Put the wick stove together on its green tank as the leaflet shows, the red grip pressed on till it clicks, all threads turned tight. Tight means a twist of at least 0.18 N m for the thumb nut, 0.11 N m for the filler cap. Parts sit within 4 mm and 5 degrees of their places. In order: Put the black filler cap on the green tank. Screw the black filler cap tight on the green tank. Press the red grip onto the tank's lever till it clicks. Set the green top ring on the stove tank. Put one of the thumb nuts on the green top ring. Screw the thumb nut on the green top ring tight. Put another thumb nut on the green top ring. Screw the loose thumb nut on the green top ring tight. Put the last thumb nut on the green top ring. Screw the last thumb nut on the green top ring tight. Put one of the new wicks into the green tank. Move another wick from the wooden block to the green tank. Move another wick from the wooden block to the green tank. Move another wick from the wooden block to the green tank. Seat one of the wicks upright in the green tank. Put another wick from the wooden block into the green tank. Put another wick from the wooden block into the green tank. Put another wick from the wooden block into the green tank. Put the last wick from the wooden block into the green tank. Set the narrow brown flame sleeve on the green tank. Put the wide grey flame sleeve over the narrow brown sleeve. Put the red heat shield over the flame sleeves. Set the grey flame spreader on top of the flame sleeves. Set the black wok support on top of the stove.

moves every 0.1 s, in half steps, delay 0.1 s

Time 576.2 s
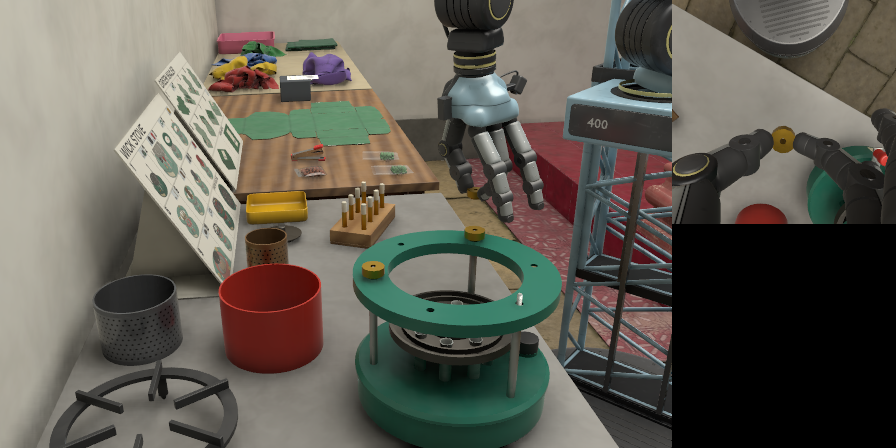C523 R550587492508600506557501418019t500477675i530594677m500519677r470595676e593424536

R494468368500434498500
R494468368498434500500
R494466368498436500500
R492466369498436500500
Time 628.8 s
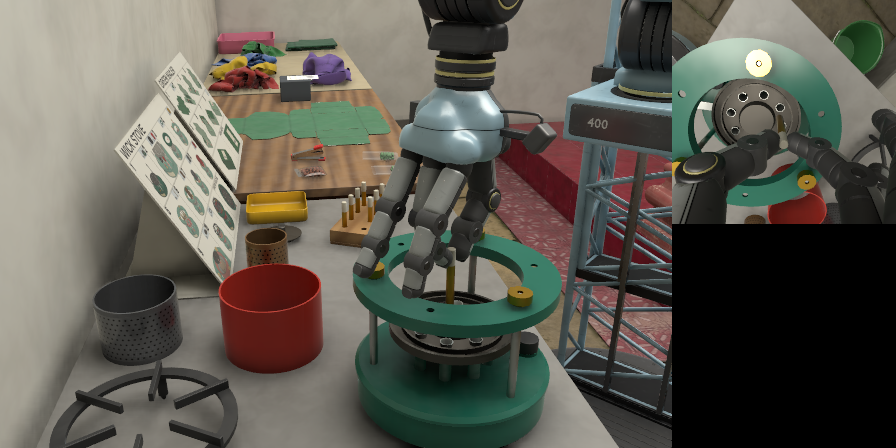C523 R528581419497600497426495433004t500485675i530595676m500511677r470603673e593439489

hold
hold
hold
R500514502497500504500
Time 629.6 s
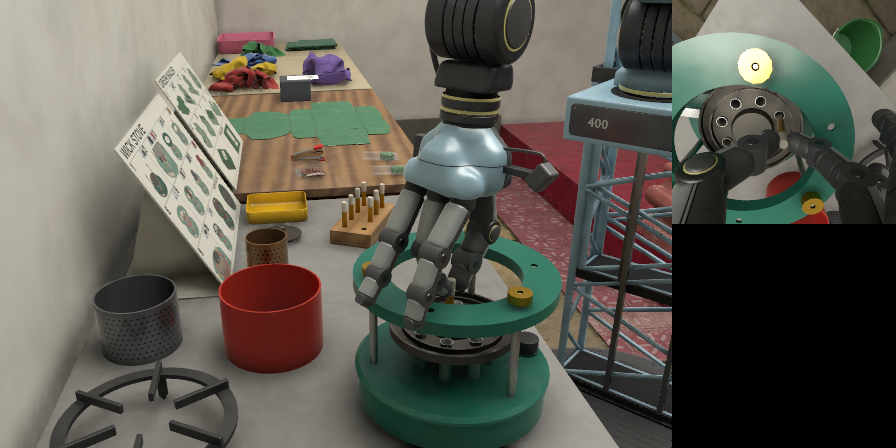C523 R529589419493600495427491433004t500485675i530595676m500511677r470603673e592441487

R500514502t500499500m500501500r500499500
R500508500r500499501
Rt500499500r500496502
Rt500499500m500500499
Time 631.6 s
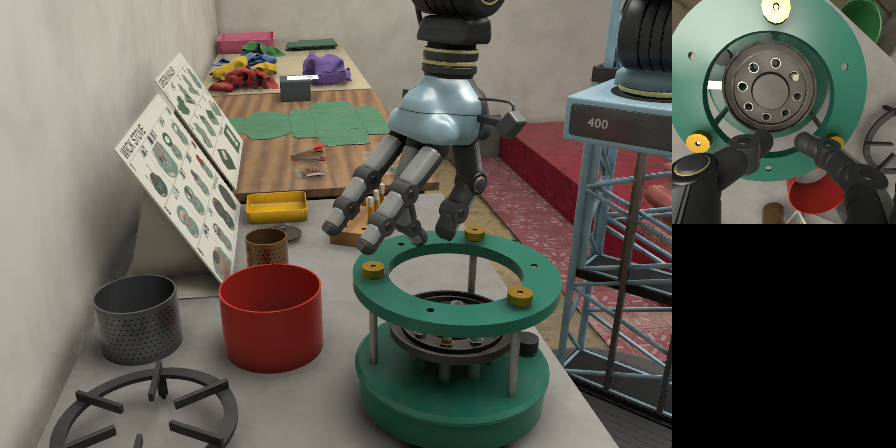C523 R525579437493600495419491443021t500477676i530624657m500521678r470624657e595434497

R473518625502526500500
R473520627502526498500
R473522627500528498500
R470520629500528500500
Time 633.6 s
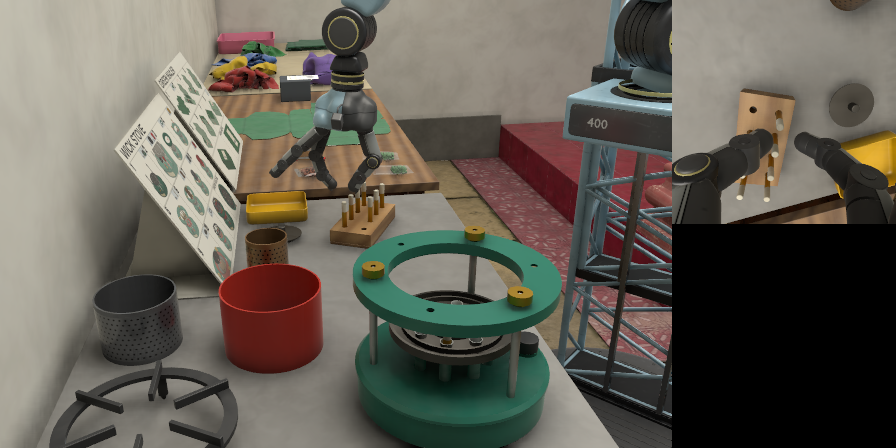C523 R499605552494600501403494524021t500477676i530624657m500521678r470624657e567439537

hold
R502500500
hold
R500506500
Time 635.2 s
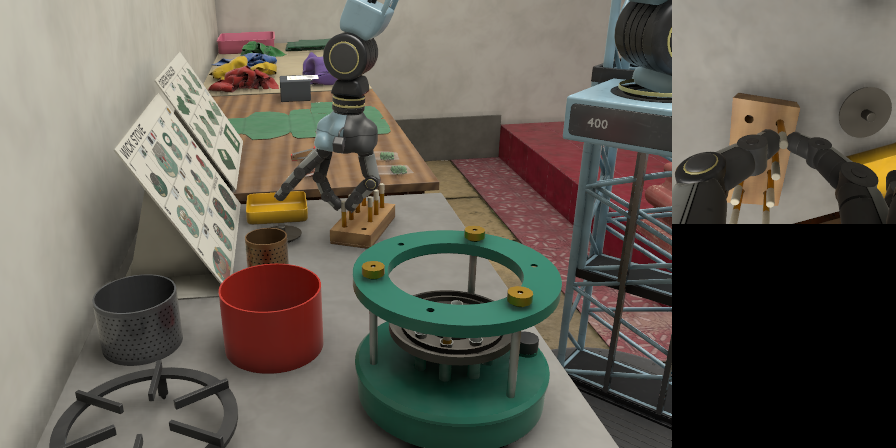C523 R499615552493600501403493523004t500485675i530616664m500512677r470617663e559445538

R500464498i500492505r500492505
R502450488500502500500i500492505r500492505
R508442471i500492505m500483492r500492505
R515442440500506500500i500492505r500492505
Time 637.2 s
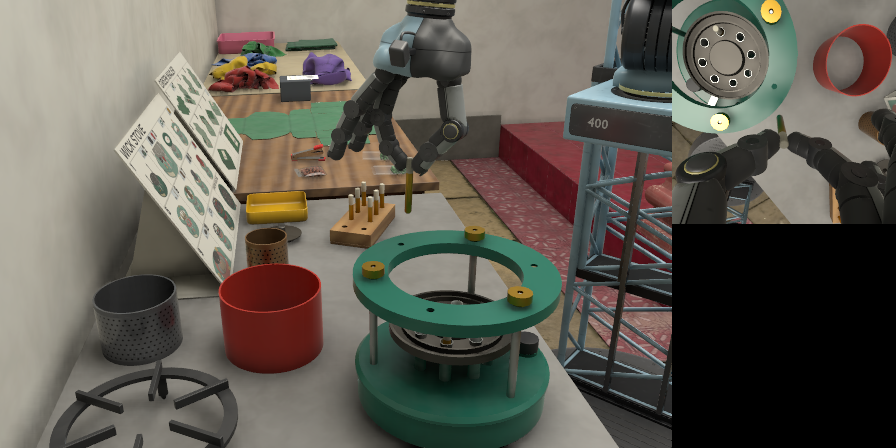C523 R522565459489599497414492550004t500485675i530594676m500512677r470595676e610425506

R517508426496506501500
R516526438
R512540447498504502500
R508556463
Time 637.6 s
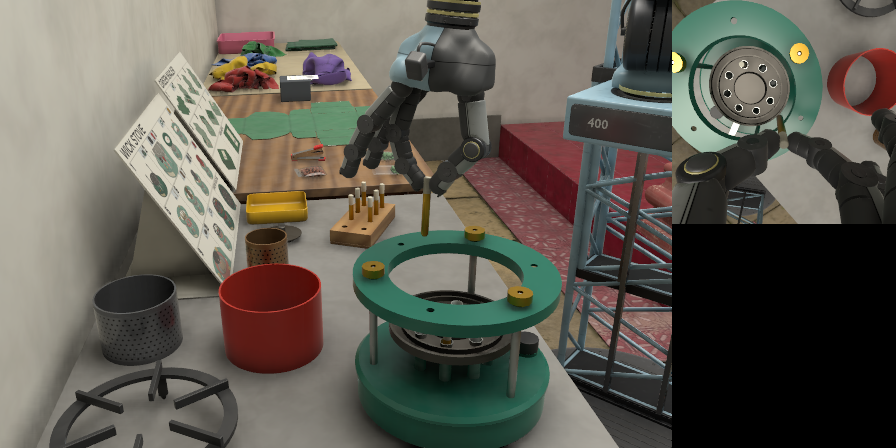C523 R526568444488599496415492553004t500485675i530594676m500512677r470595676e612428498

R506564477
R503562490498502500500
R503548496
R500526500
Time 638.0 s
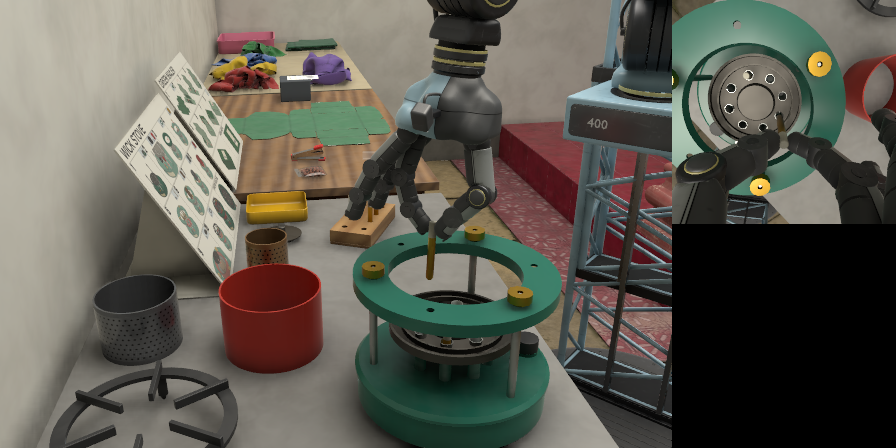C523 R527580440488599496417492554004t500485675i530594676m500512677r470595676e608433490

hold
hold
hold
hold
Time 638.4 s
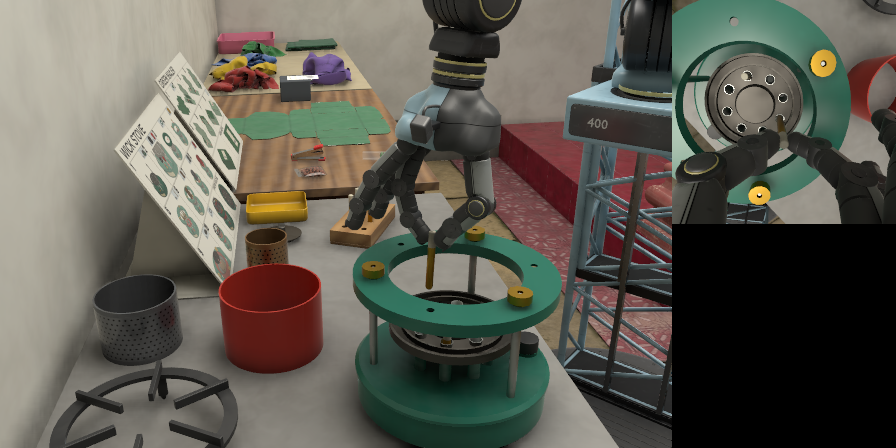C523 R527583440488599495417492555004t500485675i530594676m500512677r470595676e607434488

R500518500502498500500
R500534502504498501500
R500538500
R500528500502500500500t500507497m500490496
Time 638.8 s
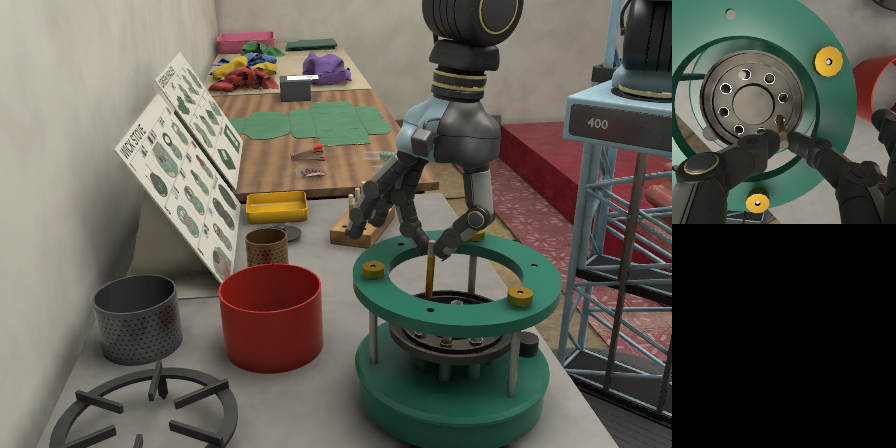C523 R526587440488599497416491554004t500485675i530594676m500512677r470595676e606436486

R502520500t500502499m500496499
R500516500t500499500m500501500
R500510500
Rt500499500
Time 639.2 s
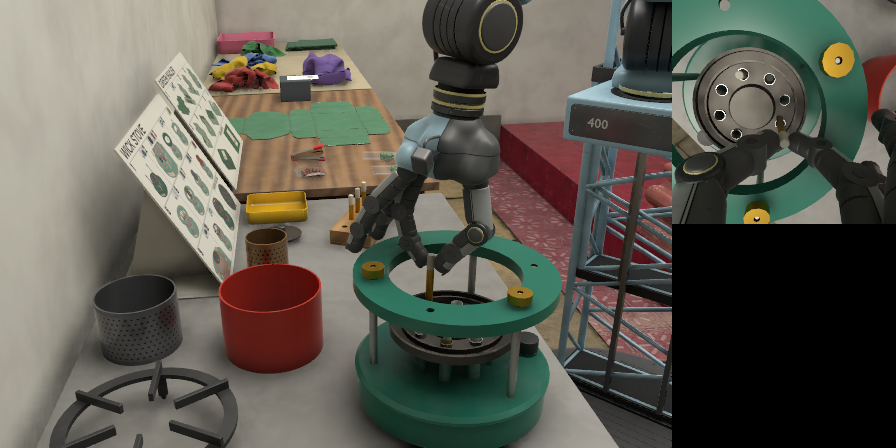C523 R527591440487599497416491554006t500484675i530594676m500513678r470595676e604438484

Rt500499500m500501500
Rt500497500i500514493m500504500r500514493
Ri500517491r500520489
Ri500517490r500520488
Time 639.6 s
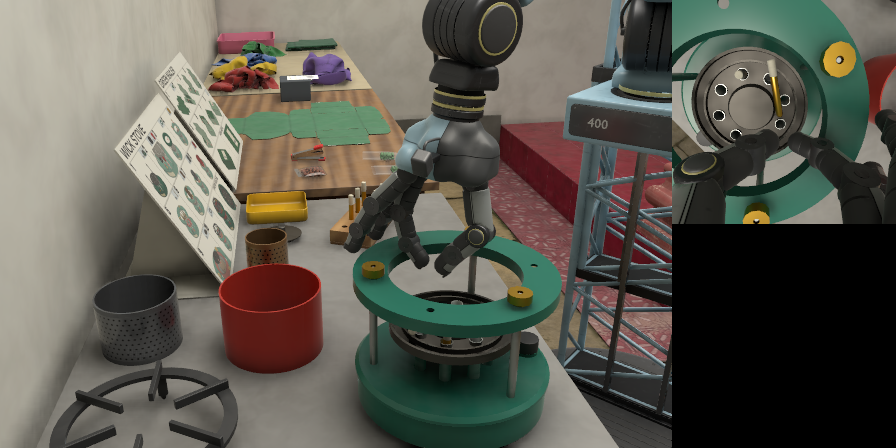C523 R527591440487599497416491554010t500482675i530601673m500515678r470602673e604438483

Rt500499501i500516489r500515489
R500496500t500497501i500514490m500503501r500511491
R500480500t500496500i500510492m500504500r500508494
R499464506500498500500t500496500r500505496
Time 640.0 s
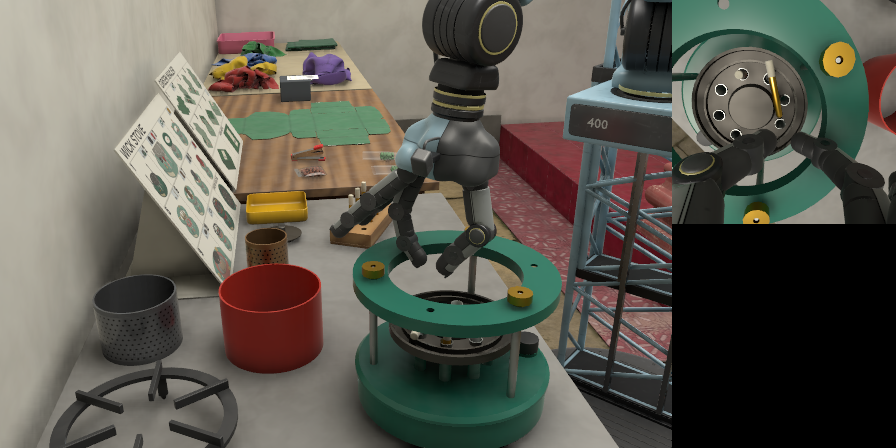C523 R527591440487599497416491554015t500480676i530622660m500518678r470621660e604438483

R499450518500496500500i500502498
R497450536500492498500i500504496
R491460559500486498500
R487478585502480498500
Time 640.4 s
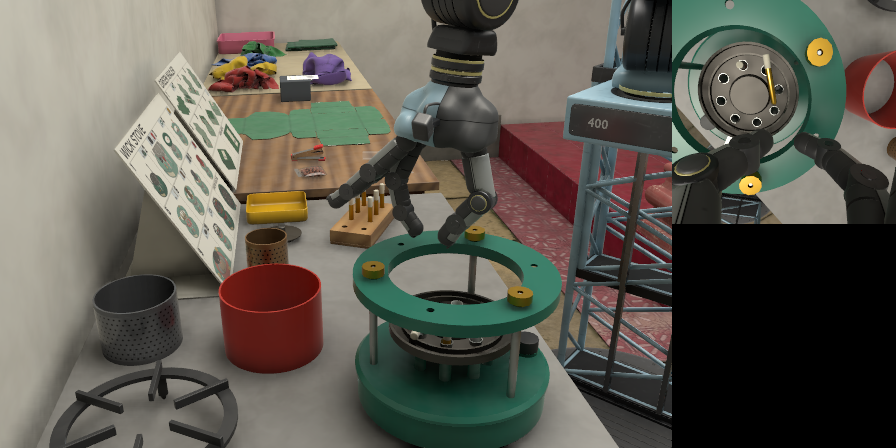C523 R526581445488599497414491550021t500477676i530622660m500520678r470625657e607433490

R486498607502476498500
R486514621502472498500
R484524629502470498500
R484526629504470499500
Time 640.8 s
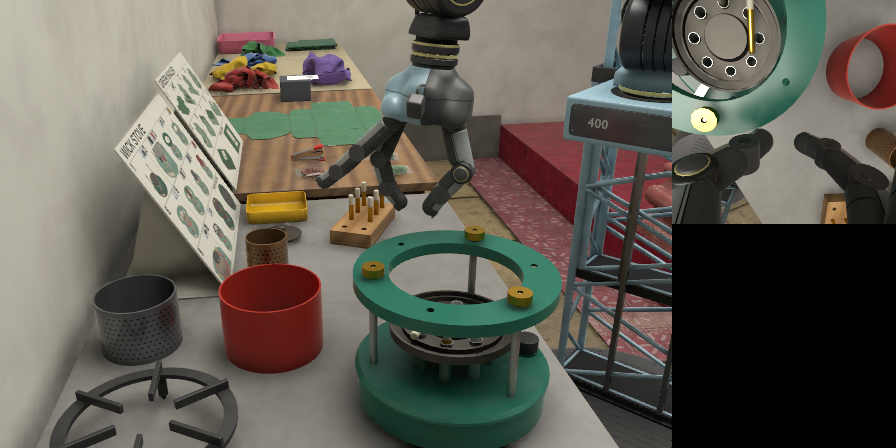C523 R524581464489599496407491536021t500477676i530622660m500521678r470625657e603428502

R485526623504472499500
R486526619504472499500
R486526617502472498500
R484524615502474498500
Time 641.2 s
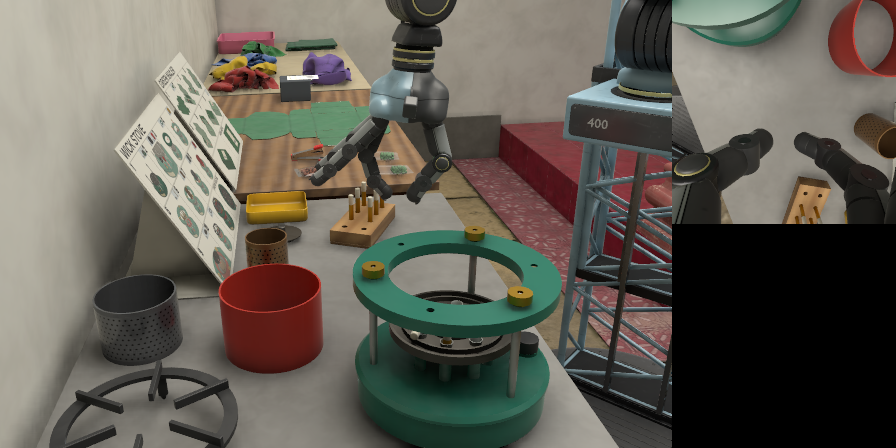C523 R520587492491600496401492512021t500477676i530622660m500521678r470625657e597427514

R487524613504474499500
R487524611504474499500
R487524613504474501500
R485524613502474500500
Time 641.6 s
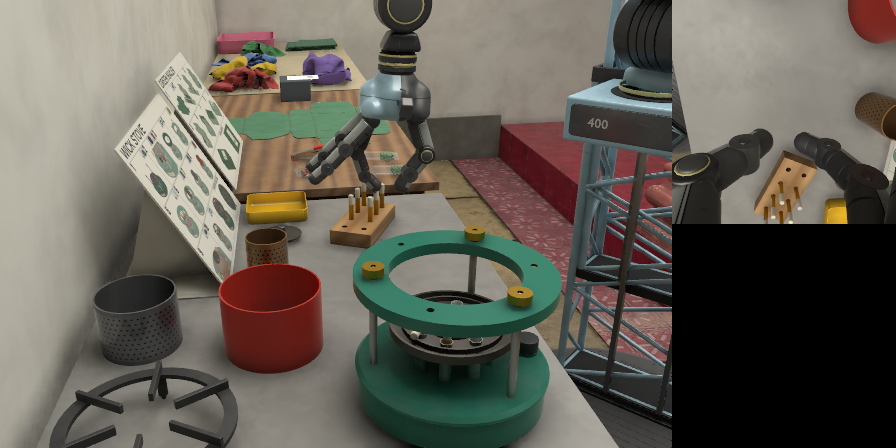C523 R518592515493600496400493493021t500477676i530622660m500521678r470625657e589427525

R487524613504474501500
R487524613504474501500
R487524611504474501500
R487526609502476500500
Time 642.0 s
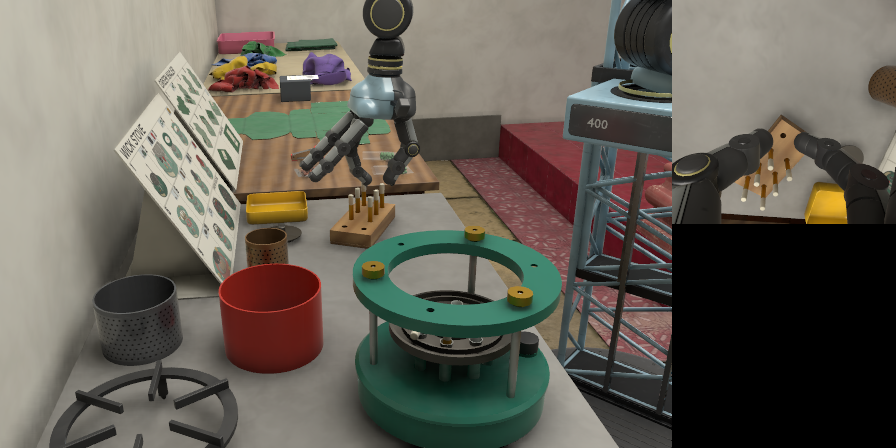C523 R515597539494600496404493474021t500477676i530622660m500521678r470625657e582429538

R487532597502478500500
R490536577502482500500
R495540546502490500500
R497538518502496500500
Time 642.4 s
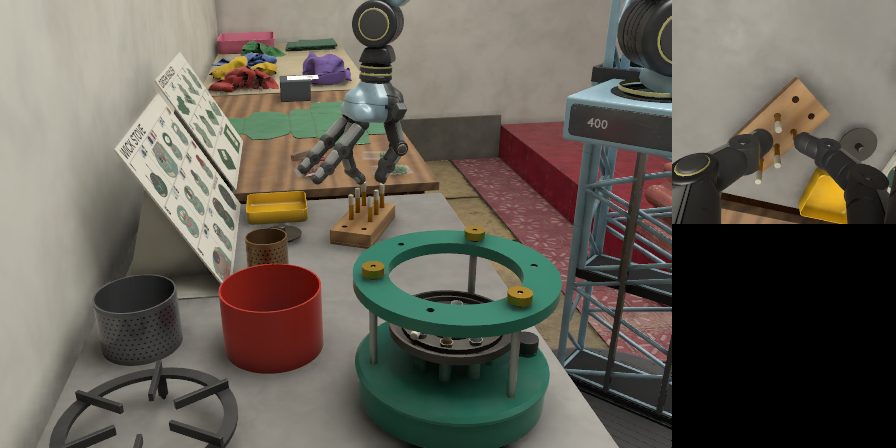C523 R512604557494600496409493460021t500477676i530622660m500521678r470625657e574433551

R499524504
hold
hold
hold
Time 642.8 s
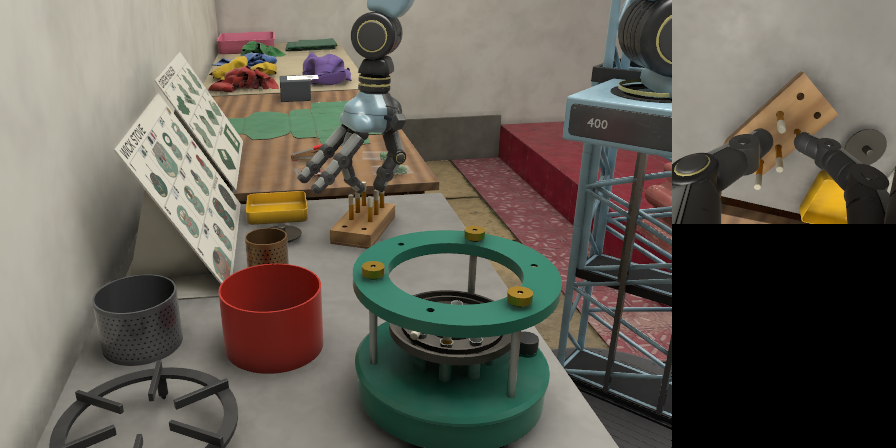C523 R512608558494600497409494459021t500477676i530622660m500521678r470625657e570436553

R501516496
R501532496t500502500i500503497m500499500
R501536496t500505500m500496500
R498528500500502502500
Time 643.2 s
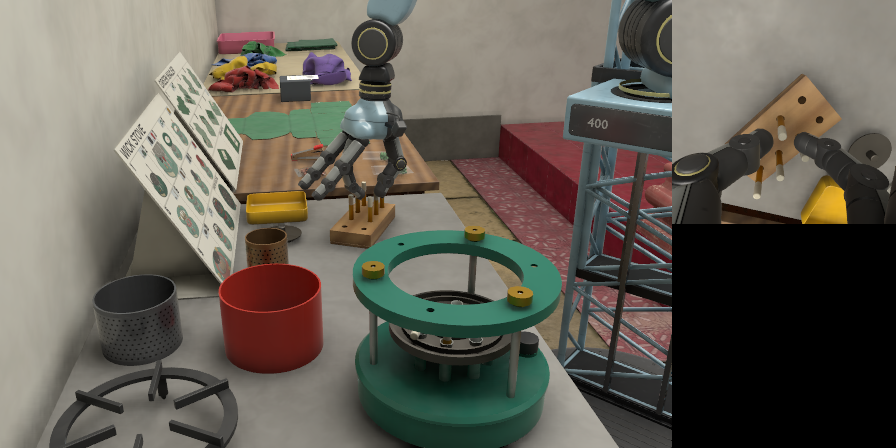C523 R512612558495600497409494459020t500477676i530621660m500520678r470625657e567438553

R502516500t500505500m500496500
Rt500505500m500496500
Rm500496500
R500498500t500503499m500496499
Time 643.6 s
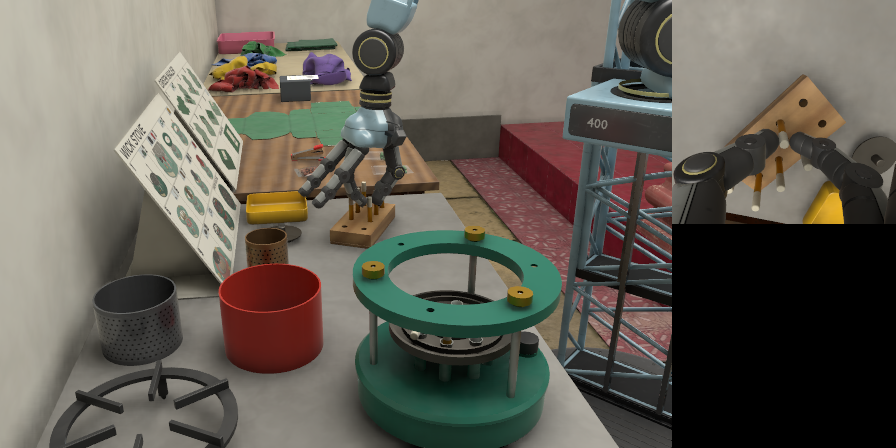C523 R512615558494600497409493460009t500483676i530621660m500515678r470625657e565440554

Rt500510496i500501499m500486494r500497503
Rt500516493i500497503m500477489r500493506
R500498500i500493505r500491507
R500484500i500492506r500492506
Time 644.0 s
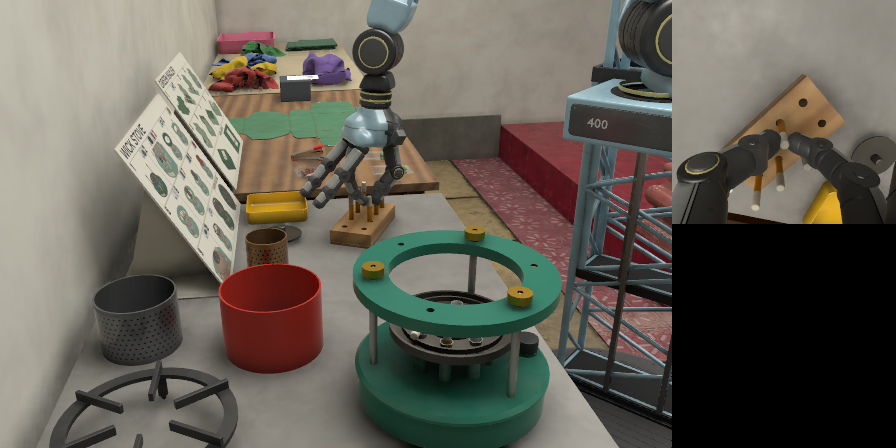C523 R512615558494600497409493460004t500486675i530618663m500513677r470620661e565440554

R500466498t500513494i500492506m500480491r500492506
R502444490500498500500i500492505r500492505
R503434478i500494504m500481492r500492505e553462468
R504432450500494500500t500512495r500492505
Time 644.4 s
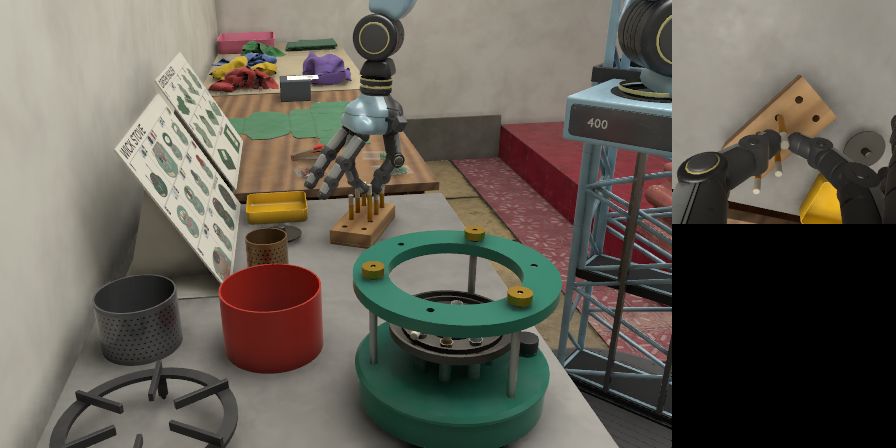C523 R512607557494600497409493459004t500486675i530608670m500513677r470610668e570436552

R506438420500490498500i500495503r500492505
R508446394498486498500i500496502r500492505
R509454376498484498500t500511495m500482492r500494503
R510456368498482498500i500498501
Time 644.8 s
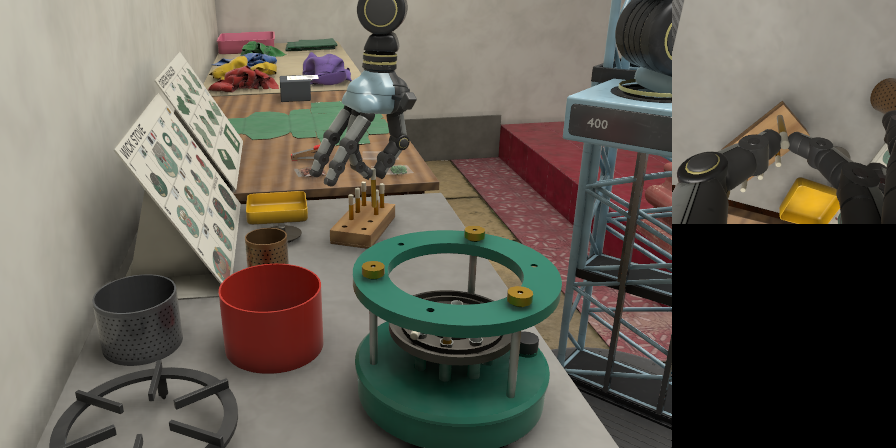C523 R514595539494600495412493453004t500486675i530603673m500513677r470600674e581429543

R508456368496482499500i500497501m500483492
R510456370496484499500r500497501
R508456370496484497500i500497501m500483493
R508456368496482497500i500496502r500497501
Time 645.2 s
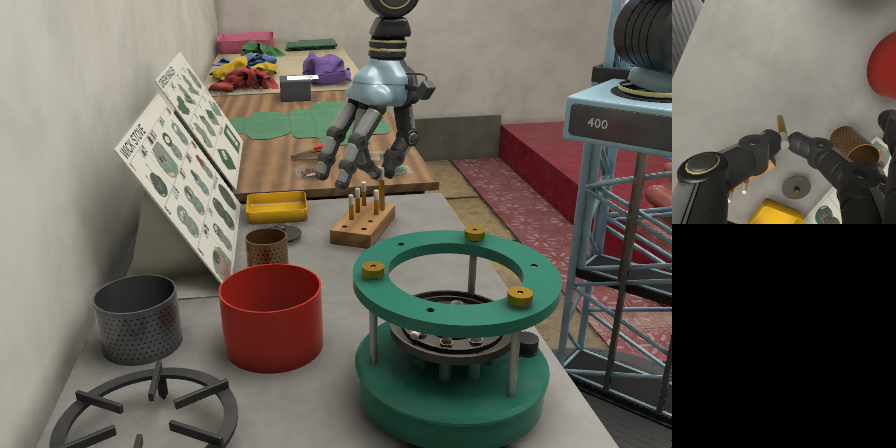C523 R516586512495600494418493443004t500486675i530599674m500513677r470597676e589426534

R510456370496482497500
R509454372496484497500
R510456368496484497500
R508456368496484499500t500510496i500498500
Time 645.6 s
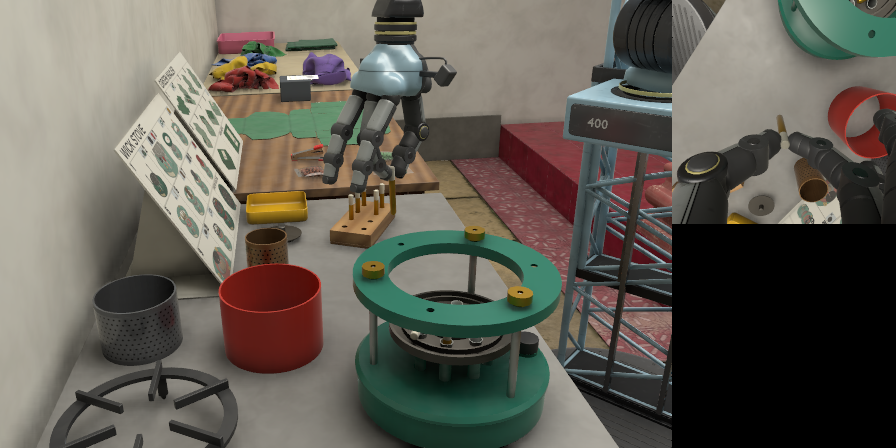C523 R518576485498600492426493433004t500486675i530596676m500513677r470594676e594425527

R508456370496482499500
R507458372496482497500
R509466374496484497500m500484493
R508478384498486498500
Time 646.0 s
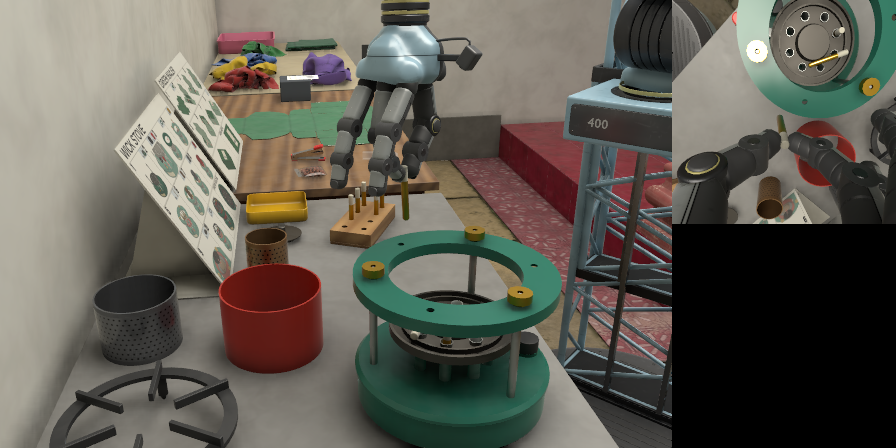C523 R519568458500600490435493425004t500486675i530594676m500513677r470594676e594426519

R508486394498486500500
R506502406498488500500
R505514416496490499500
R504530432496492499500
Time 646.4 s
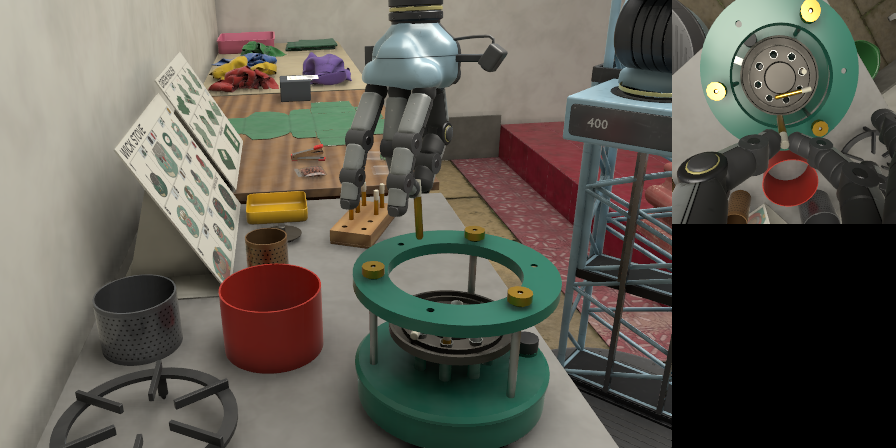C523 R521566437502599490442493419004t500486675i530594676m500513677r470594676e591430510

R504540444498492500500
R504554462
R502564474498496500500
R500566488
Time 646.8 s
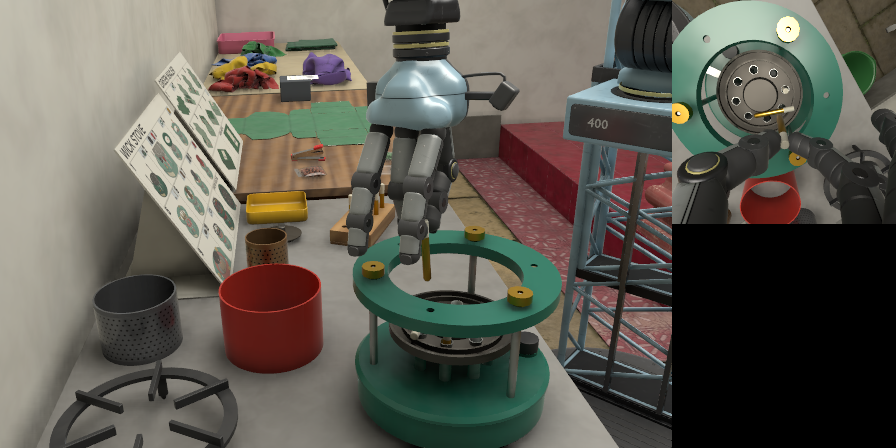C523 R522575426503599489446493416004t500486675i530594676m500513677r470594676e585436502

R499554496
R500530500
R502510500
hold
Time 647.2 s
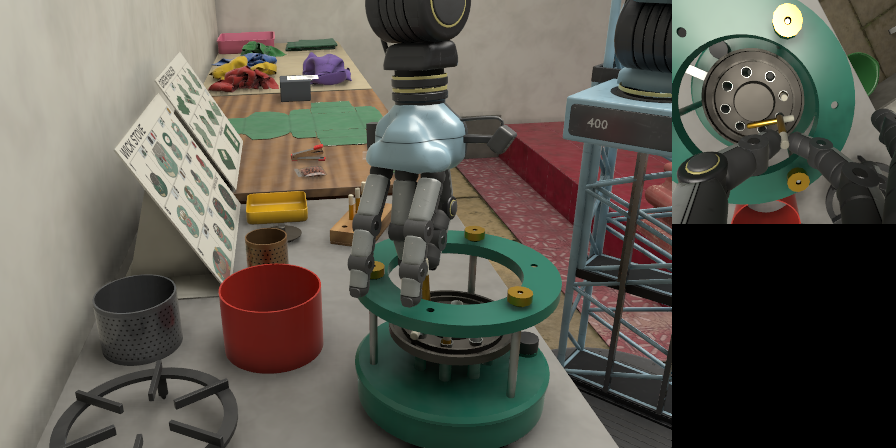C523 R522585425504599489446492416004t500486675i530594676m500513677r470594676e581441498

hold
R498514500
R496528501498500498500
R498530502
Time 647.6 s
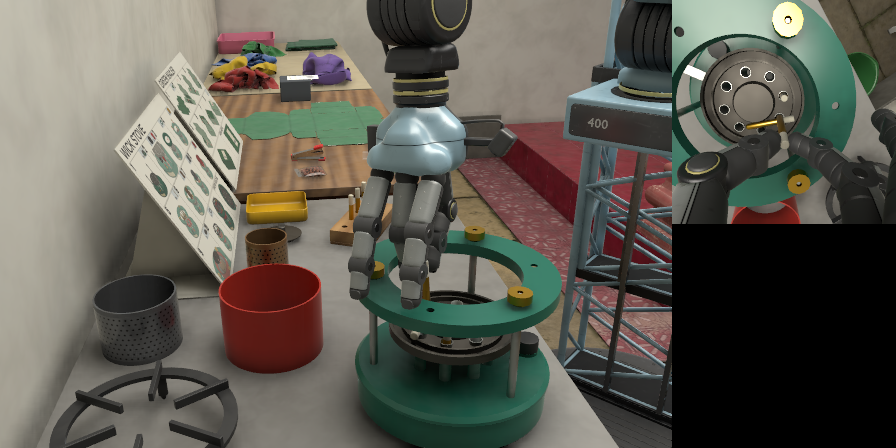C523 R522586425503599488446492416004t500486675i530594676m500513677r470594676e580441498

R498522500t500507497m500488495
R502516500t500502499m500496499
R500514500t500499500m500501500
R500510502
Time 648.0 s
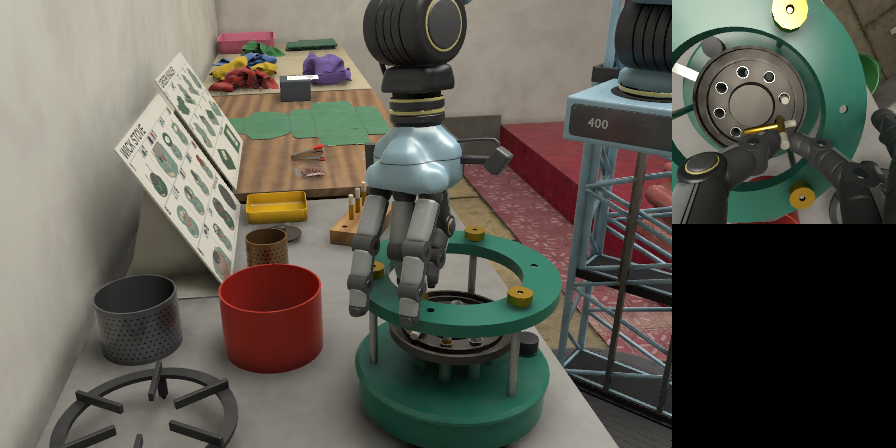C523 R522591425504599488446492416005t500485675i530594676m500514678r470594676e577444497

Rt500499500
Rt500499500m500500499
Rt500498500i500502499m500501500r500502499
Rt500498500m500502500
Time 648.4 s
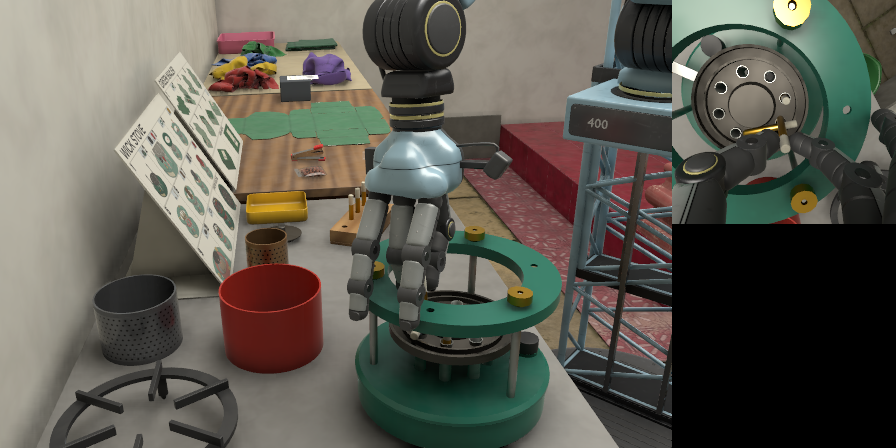C523 R522592425504599488446492416008t500484675i530594676m500515677r470594676e577444497

hold
R500496500t500498500m500502500
R500484500t500496500i500509496m500506500r500509496
R500468502t500495500i500518490r500518490
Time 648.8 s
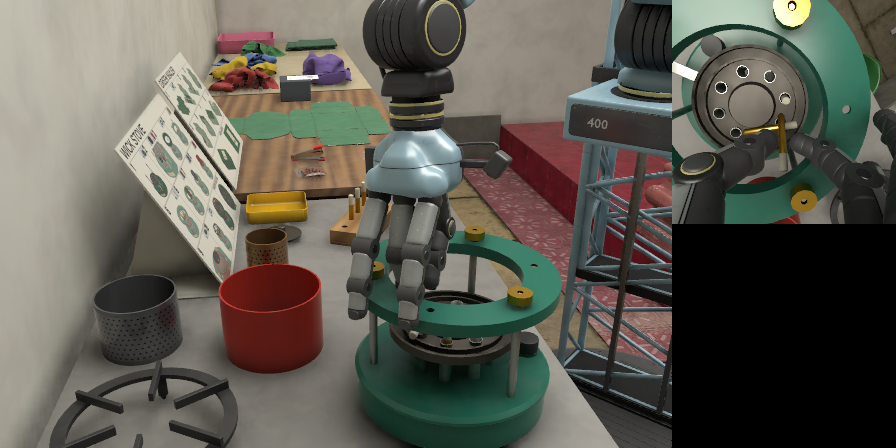C523 R522591425504599488446492416012t500482675i530596675m500517677r470596675e577444497

R498454512500496500500i500517490r500519488
R496448526500492500500i500515490m500501501r500516489
R493454547502486502500i500511492r500512491
R492468568502480502500i500509494r500508493
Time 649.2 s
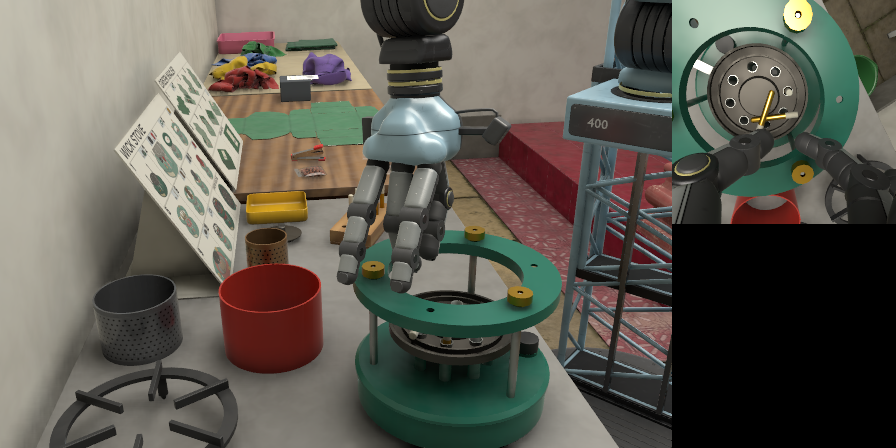C523 R521582429504599488450491414021t500477676i530616664m500521678r470618663e580440501

R488486589502472500500i500507495r500505496
R483500609502466500500
R481512623502462500500
R482518629502460502500
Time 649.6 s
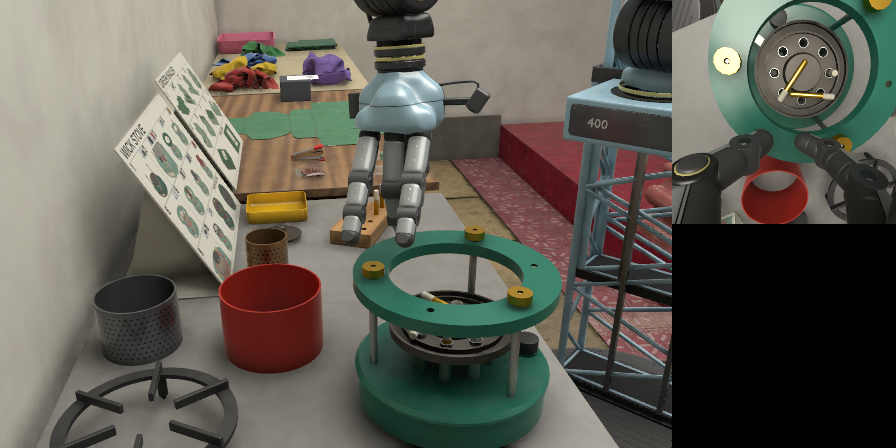C523 R518580448505599490469492405021t500477676i530624658m500521678r470625657e581435512

R482520631502460502500
R482520631504458503500i500501499
R482520631504458503500
R482520631502460502500
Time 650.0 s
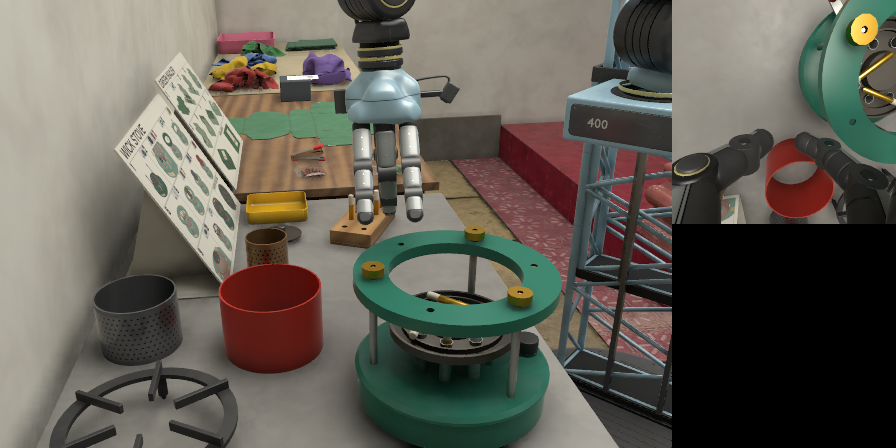C523 R515584475506599492499492400021t500477676i530624658m500521678r470624657e579433526

R482520631502460502500
R482522631502460502500i500502498
R482522631502458502500
R482520631502458502500
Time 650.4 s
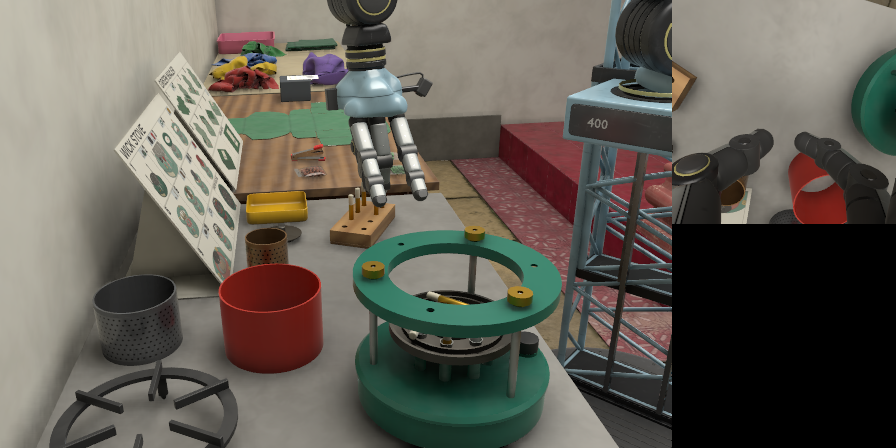C523 R511588502506600494528492404021t500477676i530623658m500521678r470624657e577432539

R482520631502460502500
R482520631502460502500
R482520631500460502500
R482520629499460504500
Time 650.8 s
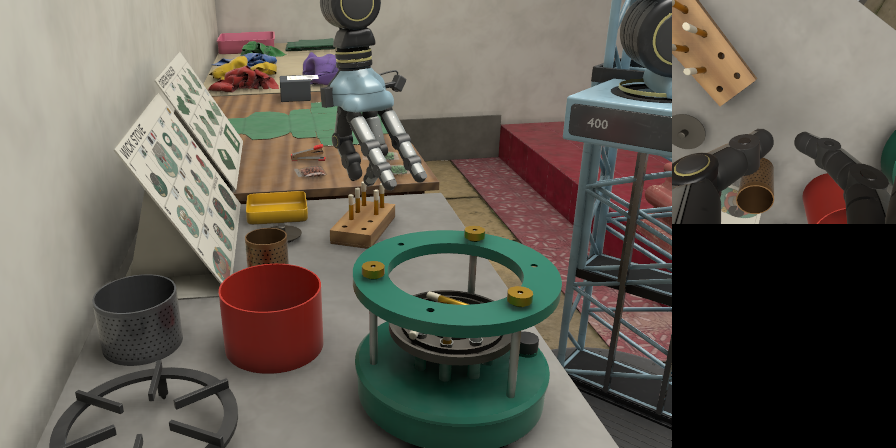C523 R507592529506600495555493417021t500477676i530623659m500521678r470624657e574433553

R483524625499460504500
R484526617500464502500
R488538595502470502500
R491548570502478502500
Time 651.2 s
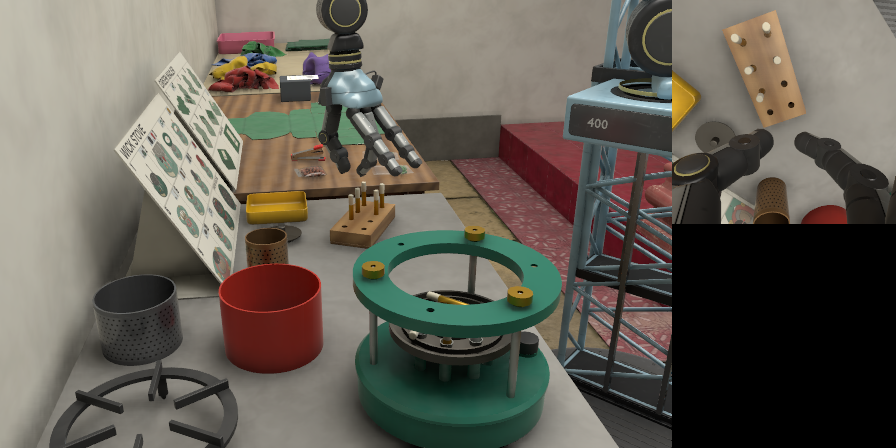C523 R504597554506600495575492435021t500477676i530623659m500521678r470624657e572437569

R495552536
R496546516500496500500
R500528502
hold
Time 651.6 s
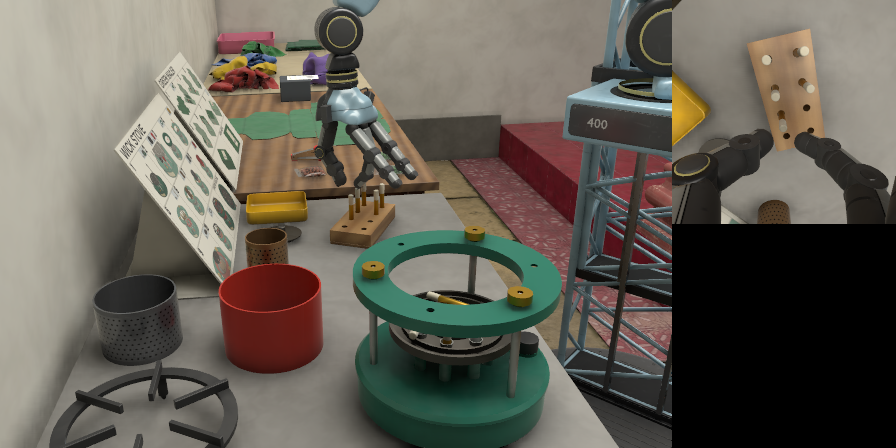C523 R503607561506600496581492441021t500477676i530623659m500521678r470624657e566443576

hold
hold
R500512498
R501524496502500500500
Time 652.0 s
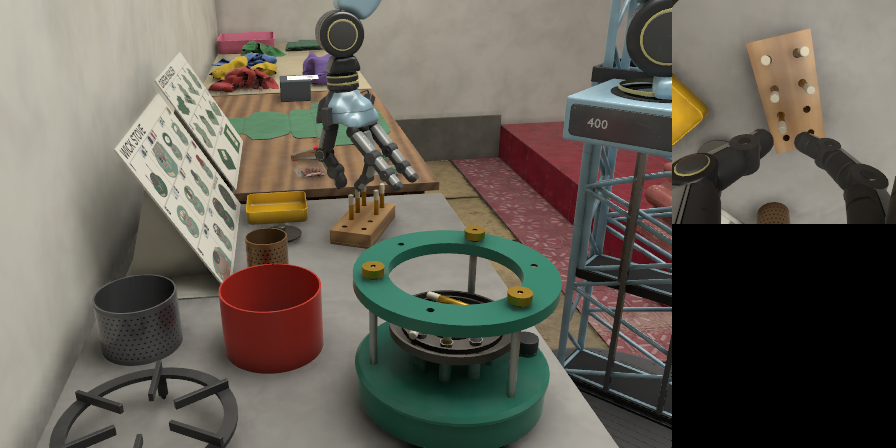C523 R503608561506600496581493441021t500477676i530623659m500521678r470624657e565444576

R501530496
R500524498t500501500i500502498m500498500
R502520500t500504500m500495500
R500516500m500495500
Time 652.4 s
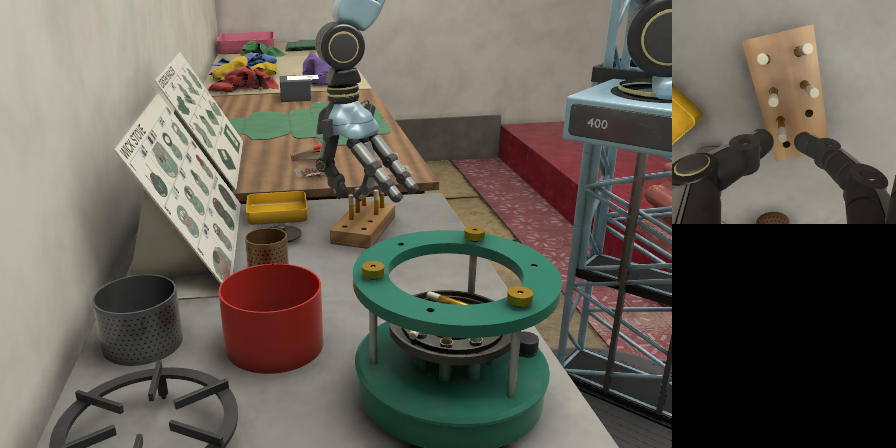C523 R503613561506600497581493441020t500477676i530622659m500520678r470624657e562446575

R500510500t500504500m500495500
R500504500t500504500m500495500
Rt500504501
Rt500500501m500498499
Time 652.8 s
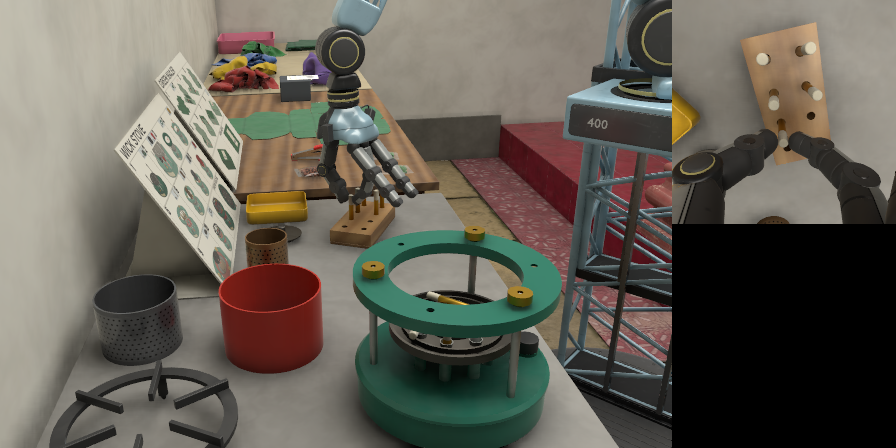C523 R503615561506600497581493441009t500482676i530622660m500514678r470624657e560448575

Rt500505498i500501499m500491496r500499501
Rt500510495i500497502m500483492r500495504
R500496500t500511495i500493505m500483493r500491508
R500484500t500511495i500492506m500483493
